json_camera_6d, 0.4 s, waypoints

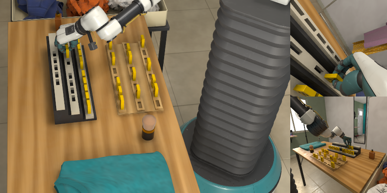R -308 -188 1896, -15 38 91, -98 7 -19, 6, tips 14 34 124, 24 55 125, 6 56 125, -10 43 56, -22 42 51. Base. Camera 1322, 6 -70 -71
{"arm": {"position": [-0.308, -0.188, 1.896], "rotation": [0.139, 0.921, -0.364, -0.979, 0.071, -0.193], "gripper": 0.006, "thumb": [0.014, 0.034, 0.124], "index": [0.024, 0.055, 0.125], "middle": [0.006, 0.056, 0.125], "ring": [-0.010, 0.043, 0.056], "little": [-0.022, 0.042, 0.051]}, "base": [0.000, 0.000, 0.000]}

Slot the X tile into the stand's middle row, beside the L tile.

{"arm": {"position": [-0.308, -0.187, 1.896], "rotation": [0.139, 0.921, -0.364, -0.979, 0.071, -0.193], "gripper": 0.009, "thumb": [0.014, 0.032, 0.124], "index": [0.024, 0.058, 0.126], "middle": [0.007, 0.058, 0.125], "ring": [-0.011, 0.042, 0.056], "little": [-0.022, 0.042, 0.050]}, "base": [0.000, 0.000, 0.000]}
